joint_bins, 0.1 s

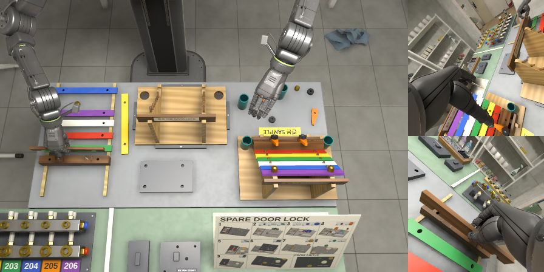R joints 41 42 -49 85 35 -59 37, 609 -261 119, 1 0 -100, 100 -1 1, 7, tips 12 29 105, 18 48 107, 3 48 106, -8 33 56, -18 33 50. L joints 120 77 -121 99 106 -46 -20, 534 368 334, 10 0 -99, -82 57 -9, 81, tips 13 10 103, 18 -89 104, 3 -90 105, -11 -90 102, -24 -88 86. Torso joints 821. Base. Camera 969 197 1246, -34 1 -94, 1 100 0

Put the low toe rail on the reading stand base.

126 129 128 130 127 129 130 0 128 129 128 128 127 127 128 127 127 128 128 128 128 128 128 128 128 128 128 128 128 128 255 128 128 128 128 128 128 128 128 128 128 128 128 128 128 128 128 128 128 128
